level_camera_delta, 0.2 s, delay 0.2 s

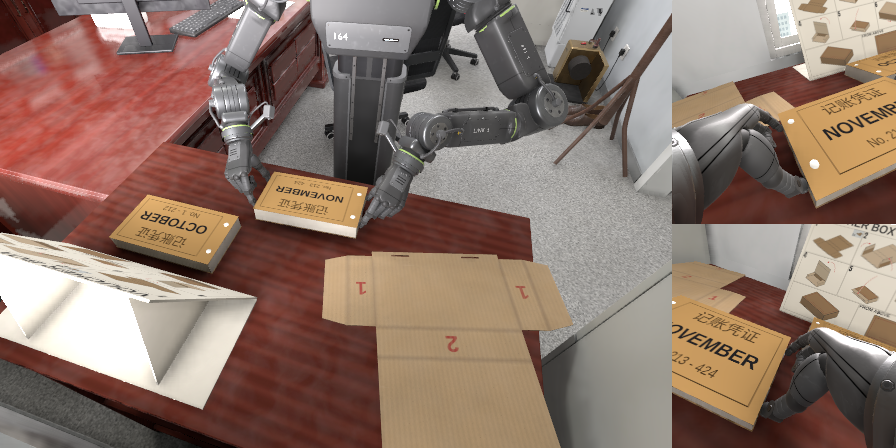R -159 545 556, 43 89 -17, -25 -6 -97, 49, tips 10 -3 103, 13 81 104, 5 37 63, -8 34 55, -18 32 50. L 67 543 501, -49 87 5, 22 7 97, 49, tips 11 3 103, 13 -81 104, 5 -37 62, -8 -34 56, -18 -33 50. Base. Camera 1399, 1 76 65, 100 -1 0

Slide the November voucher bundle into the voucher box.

R584499437500493499498t517501500i504498501m500500500r500500500l500500500 L577499452500494501498t515500499i505503502m500500500r500500500l500500500 B500500500
